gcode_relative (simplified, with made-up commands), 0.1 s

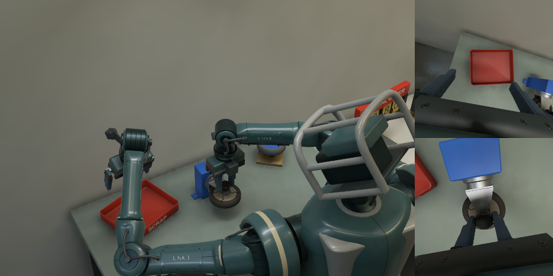R 479 136 114, 0 0 -100, 20 -98 0, 34. L 505 427 233, 39 8 -92, 20 -98 1, 110. Base. Camera -751 670 1428, 71 -28 -64, -37 -93 -1

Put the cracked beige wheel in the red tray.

T1 G91 G1 X-1.0 Y-0.3 Z1.0 A0.2 B-0.2 C10.8 S23.4
